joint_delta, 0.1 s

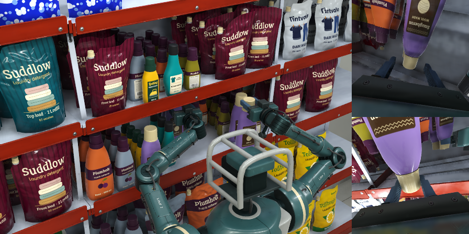R joints 125 79 -65 132 57 -83 56, 401 -339 1291, 99 -17 0, 17 99 0, 47. L joints 109 -7 -83 67 22 -62 78, 627 -161 1224, 96 -26 0, 26 96 0, 75. Torso joints 284. Base. Camera -830 854 2121, 73 -50 -47, -56 -83 0

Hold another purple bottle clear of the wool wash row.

R500500501500499500500490 L490475502425496548486500
